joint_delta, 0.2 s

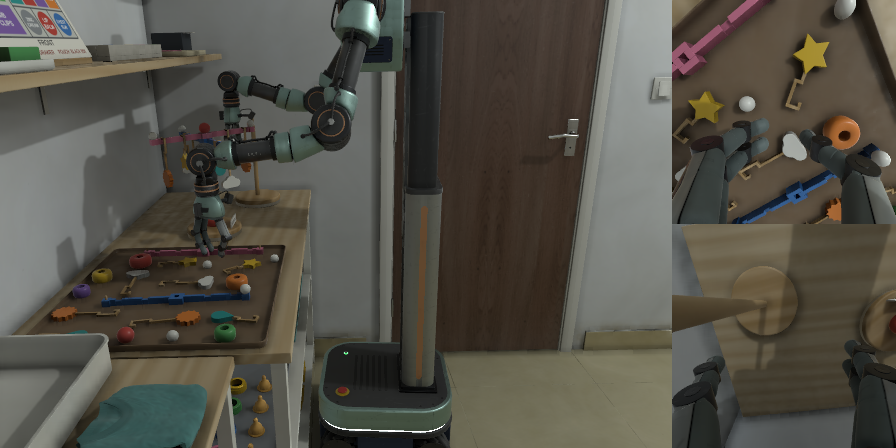R joints 25 -3 84 -3 -108 -90, 542 -218 1038, 0 0 -100, 0 100 0, 126, tips 0 -75 146, 12 74 147, -12 74 147. L joints 8 25 74 26 -84 -38, 447 417 898, -1 -2 -100, -86 52 0, 33, tips 0 26 146, 12 -24 147, -12 -25 147. Torso joints 932. Base. Camera 39 1633 1390, 7 -94 -33, -100 -7 -2

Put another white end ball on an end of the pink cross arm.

R500500500500500500500 L546435461424505550499t500500500i500500500m500500500 B500500500
